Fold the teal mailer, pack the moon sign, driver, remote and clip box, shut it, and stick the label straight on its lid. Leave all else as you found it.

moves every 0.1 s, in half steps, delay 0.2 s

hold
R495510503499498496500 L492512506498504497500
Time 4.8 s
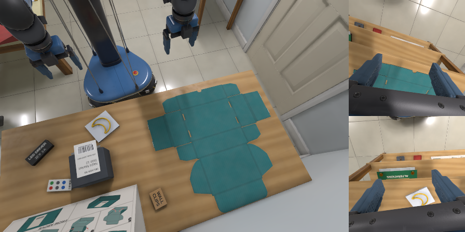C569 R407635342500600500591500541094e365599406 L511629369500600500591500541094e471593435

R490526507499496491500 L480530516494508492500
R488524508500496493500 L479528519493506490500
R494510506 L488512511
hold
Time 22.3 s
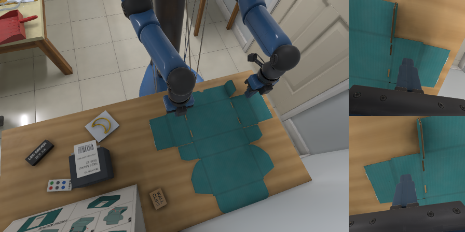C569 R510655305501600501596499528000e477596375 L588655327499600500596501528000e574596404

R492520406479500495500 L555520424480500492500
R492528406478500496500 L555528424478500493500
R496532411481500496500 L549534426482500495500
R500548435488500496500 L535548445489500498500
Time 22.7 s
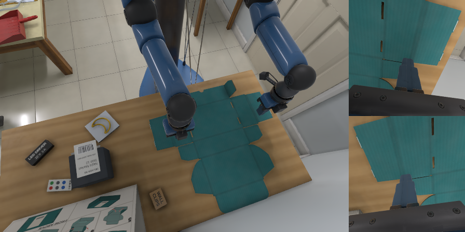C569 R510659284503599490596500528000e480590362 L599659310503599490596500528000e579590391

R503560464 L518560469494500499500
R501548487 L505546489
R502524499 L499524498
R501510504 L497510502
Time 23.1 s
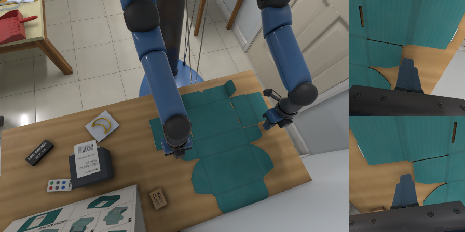C569 R510670271505599484596500528000e482583351 L606670299504599484596500528000e583582380

R502504503 L497506502
R509504503 L490504499
R515504504 L485502496
R516502506 L488502496
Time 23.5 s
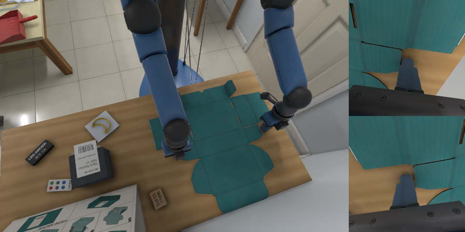C569 R510672272505598483596500528000e483582351 L606672300505599484596500528000e583582379

R513500506 L491498497
R515494504 L491492497
R515488504 L489486498
R515480504503500493500 L486482497497500507500
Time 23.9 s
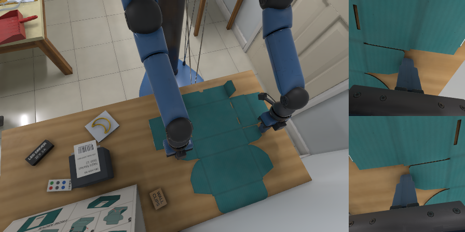C569 R511672272504598483596501528000e483583351 L604672299506599484596499528000e582582379

R516478506504500488500 L482478495496500512500
R520476508505500482500 L479476495496500515500
R524476508505500479500 L477476494495500518500
R528476510505500479500 L471476493496500522500
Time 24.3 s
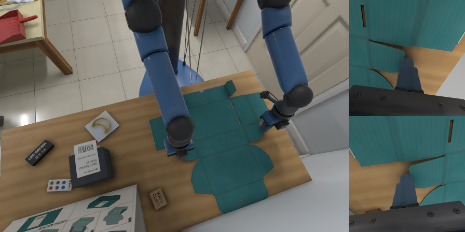C569 R512667272508598484596497528000e482584353 L603667299502598482596503528000e582584382

R533476509507500478500 L466476492494500523500
R537478512508500480500 L462478490493500522500
R542482513507498481500 L459482489495500521500
R542482513505498482500 L459480486495500518500
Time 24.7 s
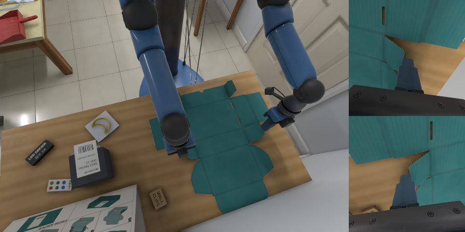C569 R516661273519597487595485527000e480585354 L600661298491597479595515528000e583585384

R545482513504500485500 L456482488496500515500
R546488515504500488500 L453488488496500512500
R546496515502500489500 L453496488498500511500
R546506515 L453506488
